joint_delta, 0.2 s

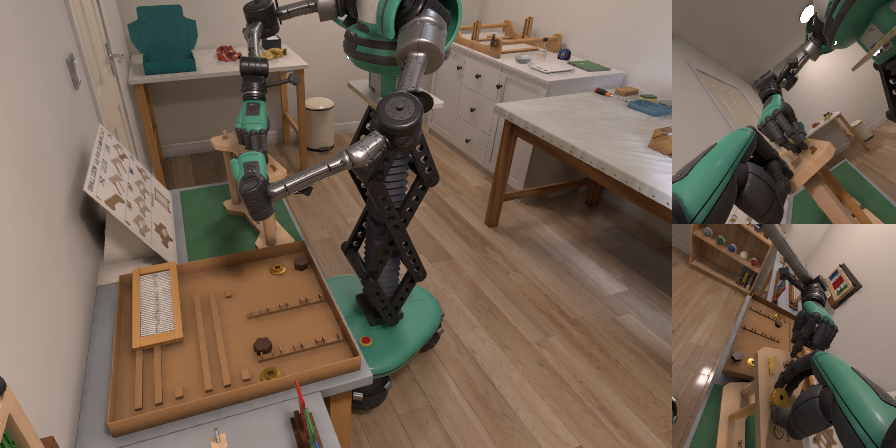R joints 80 14 -98 93 73 -45 13, 393 146 247, -3 -1 -100, 33 94 -2, 18, tips 15 31 124, 24 64 125, 6 63 125, -10 43 56, -22 42 51. L joints 37 48 -45 57 145 -94 -107, 427 241 238, -7 -73 -68, 5 68 -73, 0, tips 21 -44 81, 17 -47 124, 6 -43 75, -10 -40 66, -23 -39 59. Torso joints 437. Base. Camera 565 1252 750, -27 -80 -54, -95 32 0

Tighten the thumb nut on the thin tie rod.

R501494494524393468677485t504532486i497484494m499485493r500500500l501499501 L502491494479490496492500t500500500i506519490m500500500r500500500l500500501 B500500500
